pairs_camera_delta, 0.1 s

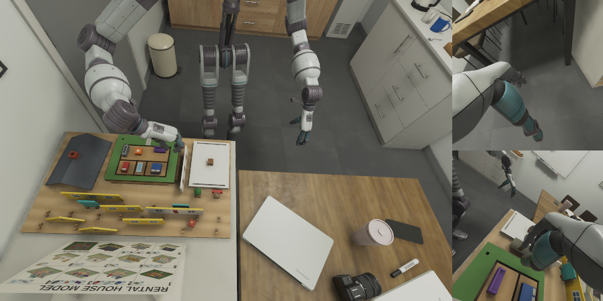R -232 -14 916, -1 52 85, 100 2 0, 17, tips 21 39 153, 34 76 155, 9 76 154. L 424 -109 1326, -20 40 90, -21 -91 36, 119, tips 22 14 152, 30 -130 154, 6 -130 154. Base. Camera 1661, 8 -51 -85

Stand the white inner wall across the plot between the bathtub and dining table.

R: position x=+23 y=+0 z=-2 rotation rx=+0.1 ry=+0.2 rz=-0.2 grip=-1 thumb thumb_x=+0 thumb_y=+0 thumb_z=+0 index index_x=+0 index_y=+0 index_z=+0 middle middle_x=+0 middle_y=+0 middle_z=+0 | L: position x=+0 y=+0 z=+0 rotation rx=+0.0 ry=+0.0 rz=+0.0
